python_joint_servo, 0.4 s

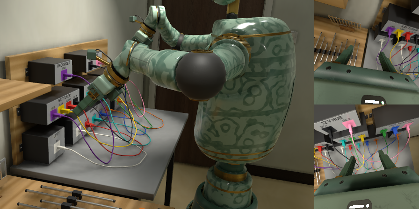R joints 85 44 -56 126 117 -137 -58, 480 -188 338, 52 0 -86, 0 -100 0, 69. L joints 104 86 -99 140 73 -77 -95, 449 333 260, 67 0 -74, 0 -100 0, 77. Torso joints 325. Base. Camera 82 1110 531, 19 -94 -29, -97 -22 7
right.servo_j([1.489, 0.764, -0.984, 2.205, 2.047, -2.389, -1.020])
right.gripper.move(0.069)
left.servo_j([1.810, 1.499, -1.727, 2.449, 1.273, -1.342, -1.659])
left.gripper.move(0.077)
torso.move(0.325)
base.move(0.000, 0.000, 0.000)

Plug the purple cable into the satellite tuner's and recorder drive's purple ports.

right.servo_j([1.364, 0.975, -0.828, 2.220, 2.068, -2.310, -1.258])
right.gripper.move(0.075)
left.servo_j([1.809, 1.499, -1.728, 2.447, 1.272, -1.341, -1.660])
